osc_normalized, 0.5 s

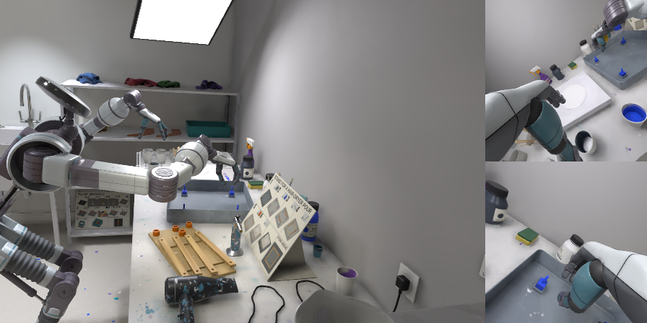R 934 36 908, 19 -5 -98, 98 -10 19, 31, tips 21 32 153, 30 84 155, 6 84 154. L 563 464 1046, 0 0 -100, -99 17 0, 119, tips 21 14 152, 30 -130 154, 6 -130 154. Base. Camera 422 -1787 1560, 29 92 -27, 96 -28 8

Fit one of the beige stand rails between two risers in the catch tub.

[-0.403, -0.617, 0.007, 0.017, 0.059, 0.090, 0.49, 0.000, 0.000, 0.006, 0.000, 0.000, 0.000, 0.000, 0.000, 0.000, 0.000, 0.000, 0.000, 0.000, 0.000, 0.000, -1.00, 0.000, 0.000, 0.000, 0.000, 0.000, 0.000, 0.000, 0.000, 0.000, 0.000, 0.000, 0.000]
